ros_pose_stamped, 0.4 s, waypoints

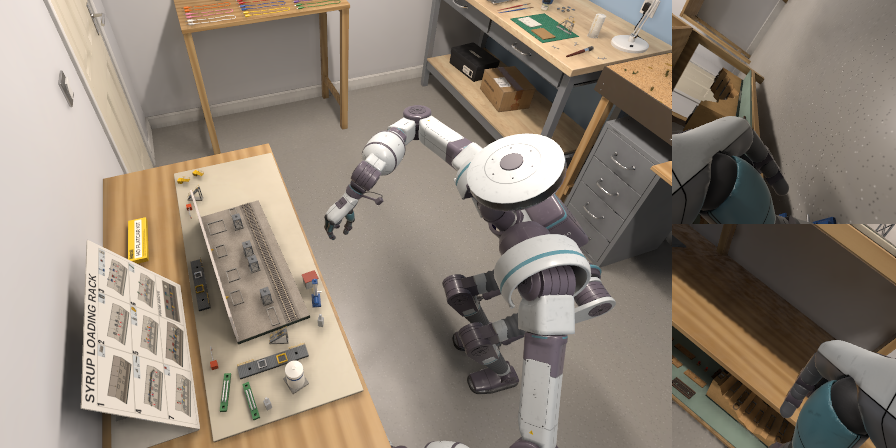R 639 -263 683, 0 0 -100, 94 34 0, 18, tips 21 31 153, 23 85 155, 9 55 93. L 608 336 115, 36 0 -93, -24 97 -9, 14, tips 22 -33 153, 23 -82 155, 9 -54 93. Base. Camera 781 855 1958, -8 -67 -74, -99 12 -1
right_pose: {position: {x: 0.6390, y: -0.2629, z: 0.6827}, orientation: {x: 0.573, y: 0.820, z: 0.000, w: 0.002}}
right_gripper: {position: 0.0180}
right_thumb: {thumb_x: 0.0215, thumb_y: 0.0312, thumb_z: 0.1534}
right_index: {index_x: 0.0229, index_y: 0.0847, index_z: 0.1545}
right_middle: {middle_x: 0.0087, middle_y: 0.0545, middle_z: 0.0930}
left_pose: {position: {x: 0.6083, y: 0.3361, z: 0.1146}, orientation: {x: -0.125, y: 0.976, z: -0.022, w: 0.179}}
left_gripper: {position: 0.0142}
left_thumb: {thumb_x: 0.0215, thumb_y: -0.0335, thumb_z: 0.1534}
left_index: {index_x: 0.0233, index_y: -0.0820, index_z: 0.1546}
left_middle: {middle_x: 0.0087, middle_y: -0.0543, middle_z: 0.0928}
base: {forward: 0.0000, left: 0.0000, turn_left: 0.000}

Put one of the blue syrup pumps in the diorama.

right_pose: {position: {x: 0.6391, y: -0.2628, z: 0.6825}, orientation: {x: 0.573, y: 0.820, z: 0.000, w: 0.002}}
right_gripper: {position: 0.0179}
right_thumb: {thumb_x: 0.0217, thumb_y: 0.0312, thumb_z: 0.1534}
right_index: {index_x: 0.0228, index_y: 0.0853, index_z: 0.1545}
right_middle: {middle_x: 0.0088, middle_y: 0.0546, middle_z: 0.0927}
left_pose: {position: {x: 0.6241, y: 0.3328, z: 0.0816}, orientation: {x: -0.118, y: 0.977, z: -0.024, w: 0.179}}
left_gripper: {position: 0.0143}
left_thumb: {thumb_x: 0.0216, thumb_y: -0.0335, thumb_z: 0.1534}
left_index: {index_x: 0.0232, index_y: -0.0822, index_z: 0.1547}
left_middle: {middle_x: 0.0082, middle_y: -0.0542, middle_z: 0.0921}
base: {forward: -0.0001, left: -0.0001, turn_left: 0.000}
